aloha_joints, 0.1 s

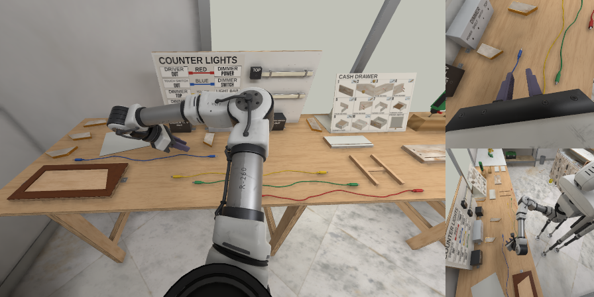R joints 22 115 -98 103 -95 112 139, 736 108 113, 30 -63 -72, -90 -43 0, 26. Torso joints 531. Base. Head -4 41. Camera 254 -6 511, 75 -5 -66, -7 -100 0
[0.380, 2.008, -1.712, 1.801, -1.656, 1.955, 2.427, 0.24, 0.531, 0.000, 0.000, 0.000, -0.070, 0.715]

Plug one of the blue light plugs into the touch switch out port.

[0.323, 1.968, -1.790, 1.678, -1.648, 2.005, 2.506, 0.24, 0.531, 0.000, 0.000, 0.000, -0.070, 0.715]
